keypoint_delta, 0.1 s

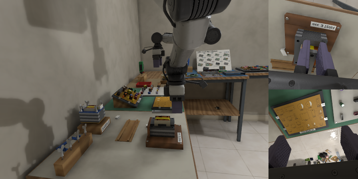R 153 126 1125, 0 100 0, 30 0 95, 94. L 154 248 610, 2 100 -1, -21 0 -98, 15. Base. Camera 379, -2 25 97, 100 7 0

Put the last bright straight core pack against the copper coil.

R500500500500499501500499501 L494517467503500515496500486 B500500500
